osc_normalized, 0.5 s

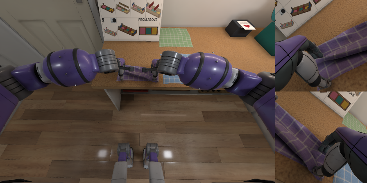R 506 -93 15, 0 1 -100, 100 -1 0, 45, tips 15 18 124, 21 75 124, 4 80 125, -13 77 122. L 514 89 16, 0 0 -100, -100 2 0, 63, tips 15 -8 124, 21 -85 125, 4 -88 126, -12 -86 122. Base. Head 0 62. Camera 169 0 444, 47 0 -88, 0 -100 0

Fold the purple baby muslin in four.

[0.000, 0.000, 0.000, 0.000, 0.000, 0.000, 0.20, -0.002, -0.007, 0.003, 0.000, -0.014, 0.002, 0.001, -0.024, -0.001, 0.000, -0.035, 0.000, 0.000, 0.000, 0.000, 0.000, 0.000, 0.000, -0.28, 0.000, 0.000, 0.000, 0.000, 0.000, 0.000, 0.001, 0.024, -0.005, 0.000, 0.000, 0.000, 0.000, 0.000, 0.000, 0.000, 0.000]
